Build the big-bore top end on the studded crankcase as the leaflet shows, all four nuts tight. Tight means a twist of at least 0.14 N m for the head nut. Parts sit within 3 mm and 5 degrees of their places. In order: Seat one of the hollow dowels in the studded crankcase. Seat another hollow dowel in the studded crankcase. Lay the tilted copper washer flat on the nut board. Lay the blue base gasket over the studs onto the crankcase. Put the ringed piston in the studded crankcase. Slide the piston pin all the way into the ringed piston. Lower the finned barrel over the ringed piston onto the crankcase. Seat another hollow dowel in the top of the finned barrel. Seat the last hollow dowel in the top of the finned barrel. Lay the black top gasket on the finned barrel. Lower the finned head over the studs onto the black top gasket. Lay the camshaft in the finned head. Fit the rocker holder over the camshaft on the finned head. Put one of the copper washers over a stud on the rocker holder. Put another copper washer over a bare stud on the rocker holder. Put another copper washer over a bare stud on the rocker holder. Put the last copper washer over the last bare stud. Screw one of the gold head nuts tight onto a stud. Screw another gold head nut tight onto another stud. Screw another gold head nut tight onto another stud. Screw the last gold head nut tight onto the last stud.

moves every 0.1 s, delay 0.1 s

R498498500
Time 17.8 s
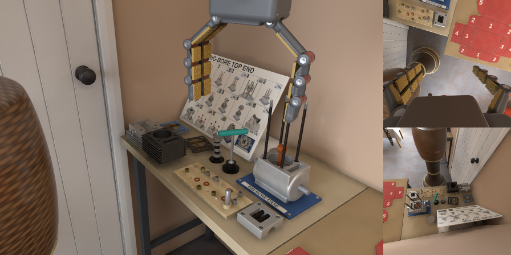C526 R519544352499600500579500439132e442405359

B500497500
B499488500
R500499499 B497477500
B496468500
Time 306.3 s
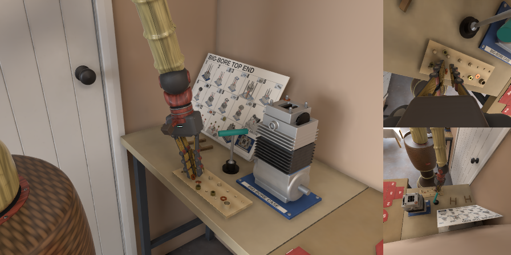C526 R505633446520597490586477453013e463472412

hold
hold
hold
hold
R499498500
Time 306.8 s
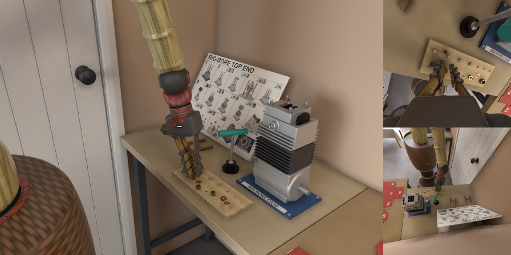C526 R504633445520597490586477453013e463472412

R498497500
R498497500
R498497500
R498497500
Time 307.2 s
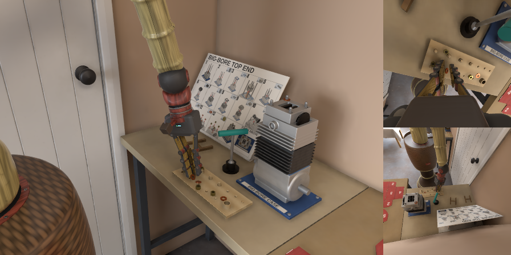C526 R504632446520597490586477453013e462472412

R498496500
R498494500
R498491500
R498490499
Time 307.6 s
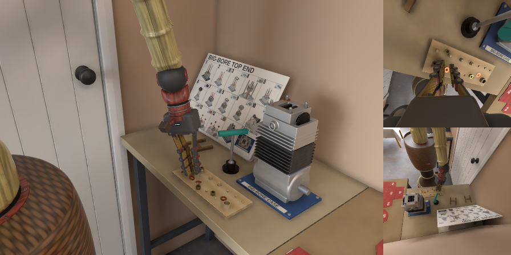C526 R503631446520597490586477453013e461471412

R499493499
hold
hold
R500498498500510502509
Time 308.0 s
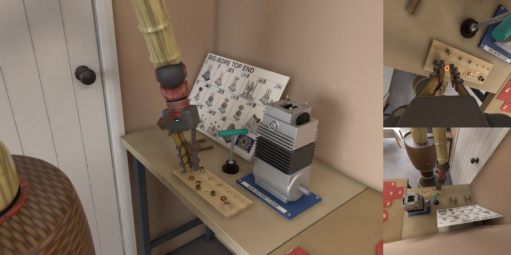C526 R502629447520597490586477453013e460469411

R500496497502522503500
R500495497503532503500
R500495495504540504500
R500495496506545504500
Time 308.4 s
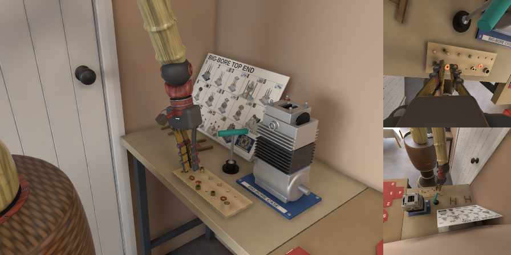C526 R502628446512598487563482425019e464469410

R500494496506546503500
R500494496506546502500
R500494496507545501500
R500496495507545499500
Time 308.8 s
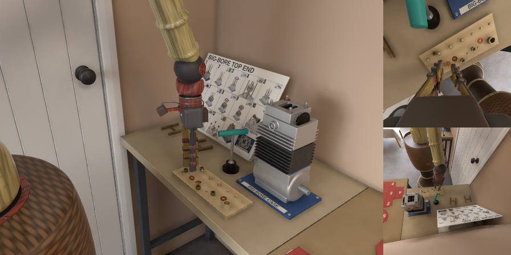C526 R502626445501600491508491401022e466468407

R500498495506542498500
R500505495504529499500
R501511497502515500500
R500509498501505500500
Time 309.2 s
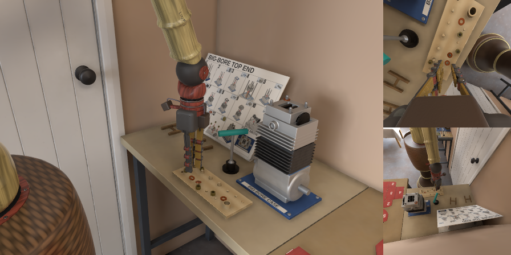C526 R502626443500600499452499412022e467467403

hold
hold
hold
R500499499500500500500
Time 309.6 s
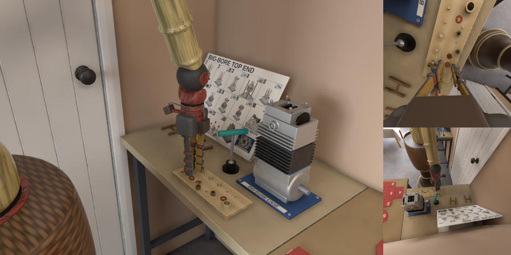C526 R503629443500600500448500415022e468468403

hold
R500501499500502500500
R499504499500506500500
R499507499500507500500
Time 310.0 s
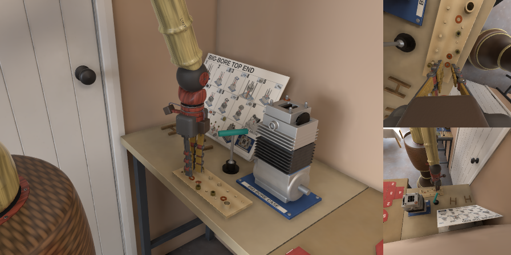C526 R503630443500600500446500416022e469469404

R500507499500506500500
R500506499
R500506498
R499505498
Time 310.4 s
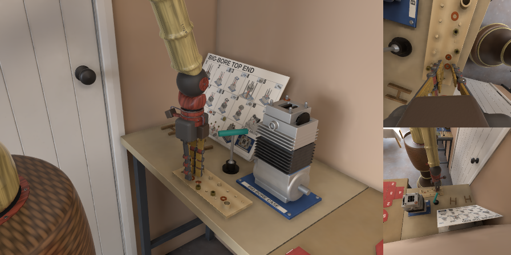C526 R502634443500600500440499420022e470472405

hold
R500500500500500500490
R500500500500500500490
R500500499500500500493
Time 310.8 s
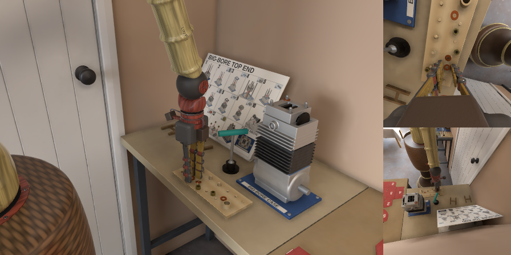C526 R502634443500600499440499420022e470472406

R499500499500500500490
R499500499500500500494
hold
hold
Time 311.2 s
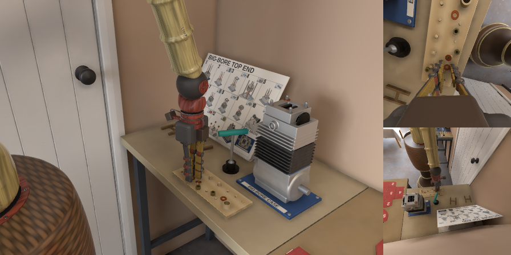C526 R502635443500600500440500420016e470472406

hold
hold
hold
R500495499
R500491499
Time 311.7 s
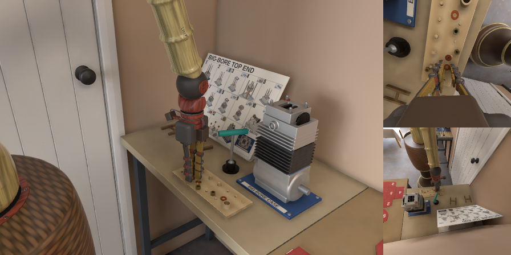C526 R502635443500600500440499420016e470472406

R500492499
hold
hold
hold
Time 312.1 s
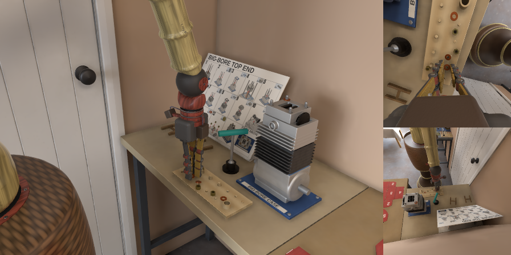C526 R502633443500600500440499420016e469471405

R500487499500499500500
R500473499500497500500
R500458500500492499500
R499449499500487499500
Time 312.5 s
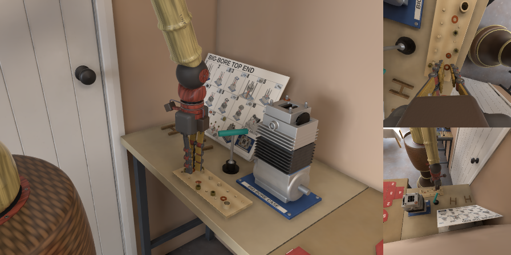C526 R502623443501600500445500417016e466464401

R500441499499484499500
R500437499499482499500
R501436499499482499500
R502435499499482499500
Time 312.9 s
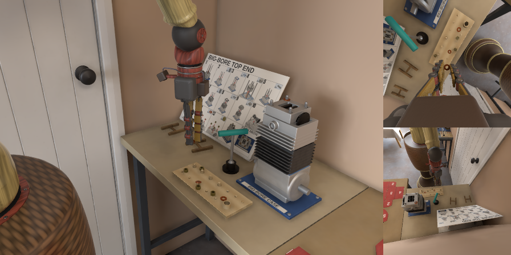C526 R502600443503600500465501407016e458452393

R507436498499481499500
R516439496499481499500
R532449494499482499500
R547462493499482499500
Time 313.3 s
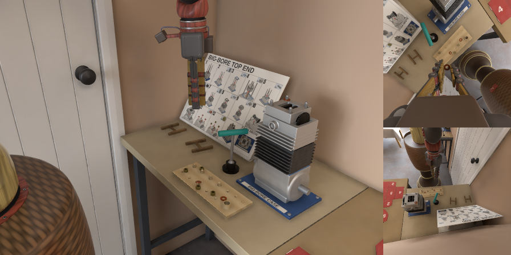C526 R509571442505600501495501400016e449438380

R558479491499482499500
R563490490499482499500
R563496489500482499500
R562498489500482498500
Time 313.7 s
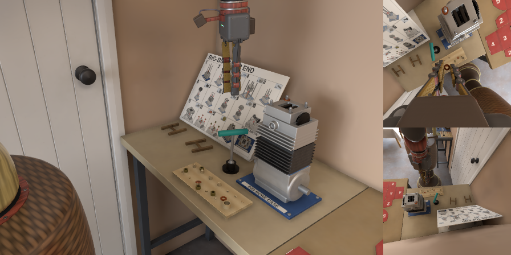C526 R536566439505600501522500403016e461442380

R562498489500482497500
R562499490501482497500
R558499491501483498500
R552500491500485498500
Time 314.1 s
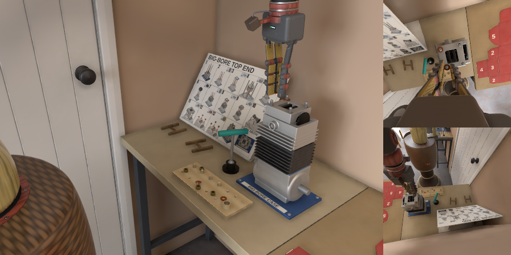C526 R559566435506600504545501411016e473449381

R538503494500489498500
R522507496501493498500
R509504498501496498500
hold
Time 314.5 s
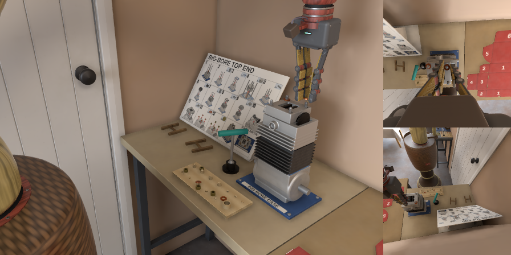C526 R575568432507600506558501418016e485457381

hold
hold
hold
R499499500
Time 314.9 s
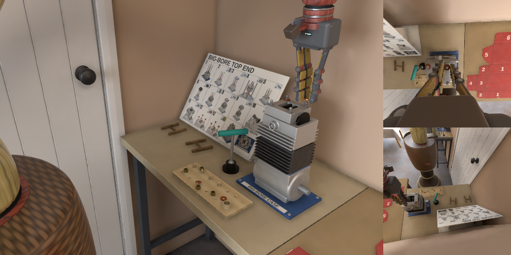C526 R574568432507600506558500419016e484457381

R498499501
hold
R497498501
hold
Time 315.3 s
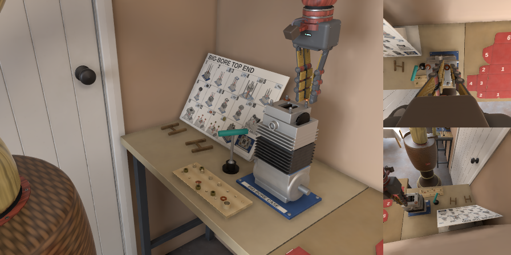C526 R574568433507600506558500419016e484457381

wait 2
R499499499
R499500498
R499500499
hold
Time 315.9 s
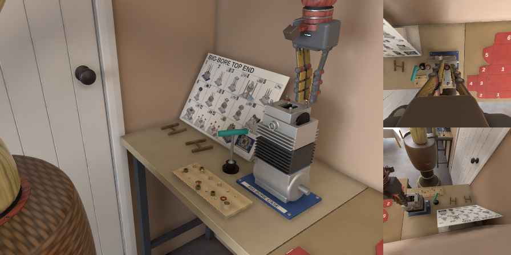C526 R574569433507600506558500419016e485457381

R498499500
hold
hold
hold
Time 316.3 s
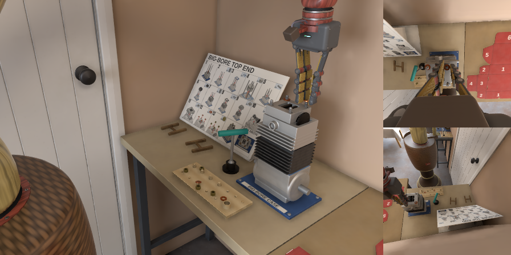C526 R574569433507600506558500419016e485457381

hold
hold
R498497499
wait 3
R499499500
R499500501
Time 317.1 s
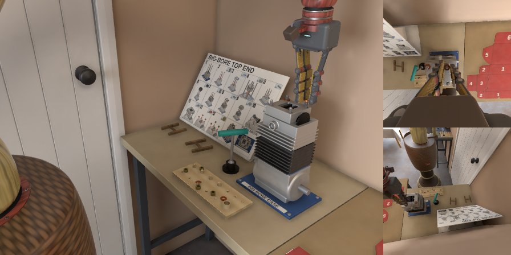C526 R574569433507600506558500419016e484457381

R498500501
hold
R498499499
R498499498500500499500
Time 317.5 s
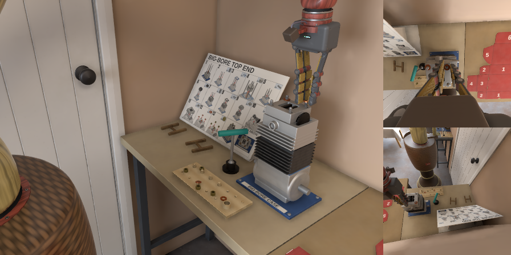C526 R574570433507600506558500419016e485458381

R497499498501500498500
R497498499502500497500
R497499499503500496500
R497500499503500495500
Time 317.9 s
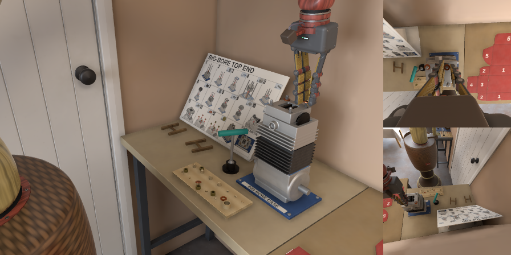C526 R574570432511599508558500419016e483456380

R498499500502500496500
R498499500502500498500
hold
R499499500
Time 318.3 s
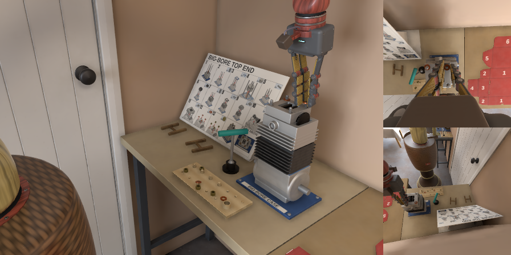C526 R574571432515598511558500419016e481454379

hold
hold
R499498500500500499508
hold
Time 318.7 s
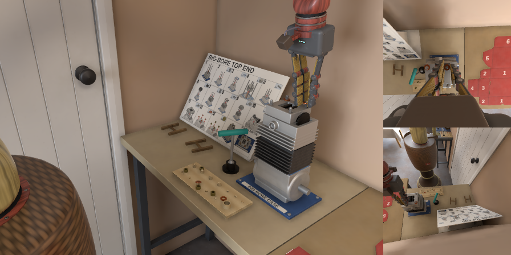C526 R574571432515598511558500419016e481454379

hold
hold
hold
hold
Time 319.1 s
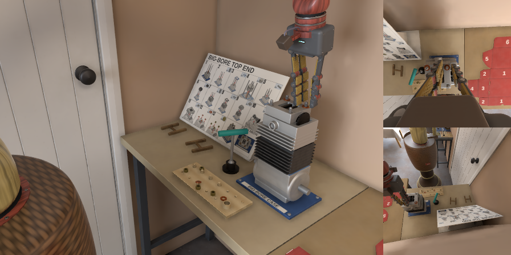C526 R574571432516598511558500419024e481454379

hold
hold
R493488500
R486480501500499501497
R467483502499496501500
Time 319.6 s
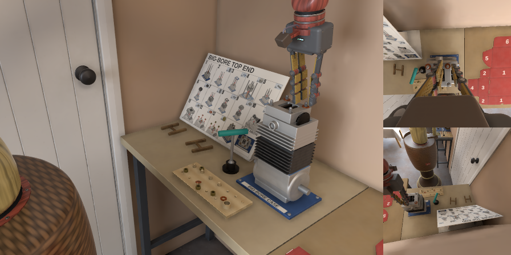C526 R572568433516598511558500419024e480453379

R449493503498492502500
R437498505498490502500
R434498506498490502500
R433499505497490503500
